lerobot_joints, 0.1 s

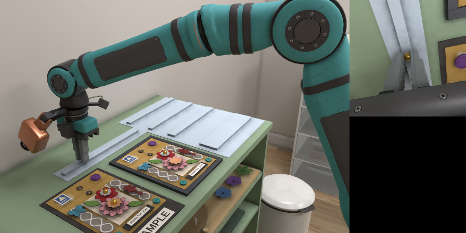R joints -4 20 90 0 70 -75, 840 54 16, 0 0 -100, -98 19 0, 11. Camera 290 671 494, 36 -83 -42, -92 -39 -2
{"j1.pos": -3.9, "j2.pos": 20.2, "j3.pos": 90.0, "j4.pos": 0.2, "j5.pos": 69.7, "j6.pos": -75.0, "grip.pos": 10}

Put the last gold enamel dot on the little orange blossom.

{"j1.pos": -3.7, "j2.pos": 18.6, "j3.pos": 90.7, "j4.pos": 0.2, "j5.pos": 70.6, "j6.pos": -75.3, "grip.pos": 8}
